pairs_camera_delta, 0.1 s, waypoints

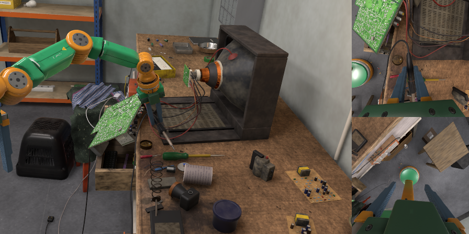R -339 103 636, -9 88 47, -63 32 -71, 80. L -67 9 1236, 12 75 65, 92 -33 21, 18. Camera 706, 8 -88 -47

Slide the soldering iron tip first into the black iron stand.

R: position x=+0 y=+0 z=+0 rotation rx=+0.0 ry=+0.1 rz=-0.1 | L: position x=-2 y=+2 z=+1 rotation rx=+5.1 ry=+14.3 rz=+9.0 grip=-18
